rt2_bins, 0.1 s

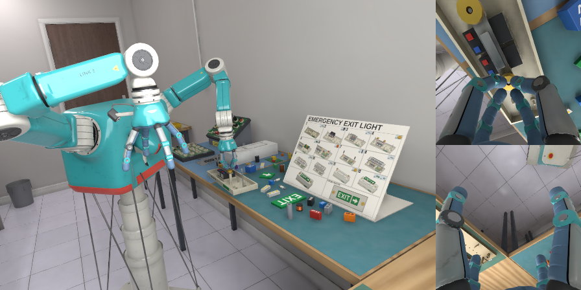R 383 -394 311, 0 1 -100, 64 77 1, 126, tips 0 -73 123, 72 0 123, 0 72 123, -72 0 123. L 371 216 75, 0 0 -100, 49 87 0, 12, tips 0 13 123, 12 0 123, 0 -12 123, -13 0 123. Base. Camera 718 -957 486, -30 92 -25, 95 29 -11

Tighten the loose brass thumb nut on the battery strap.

0 128 128 128 128 128 128 0 128 128 128 128 128 128 128 128 128 128 128 128 128 128 127 128 127 144 230 128 128 128 128 128 128 128 128 128 128 128 128 128 128 128
